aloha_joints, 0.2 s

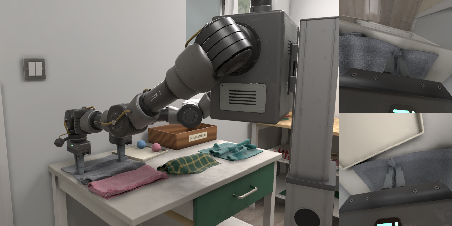R joints 45 -15 -16 48 10 -96 -62, 642 -52 17, 0 0 -100, -96 28 0, 5. L joints 53 -8 -5 37 -11 -90 -86, 687 143 16, -1 0 -100, 96 -27 0, 10. Torso joints 753. Base. Camera -159 886 410, 50 -85 -15, -86 -51 0
[0.921, -0.132, -0.094, 0.640, -0.190, -1.573, -1.493, 0.09, 0.793, -0.263, -0.271, 0.843, 0.175, -1.673, -1.089, 0.05, 0.753, 0.000, 0.000, 0.000]

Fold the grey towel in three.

[0.901, -0.131, -0.093, 0.704, -0.203, -1.606, -1.491, 0.04, 0.781, -0.257, -0.282, 0.892, 0.174, -1.697, -1.092, 0.00, 0.753, 0.000, 0.000, 0.000]
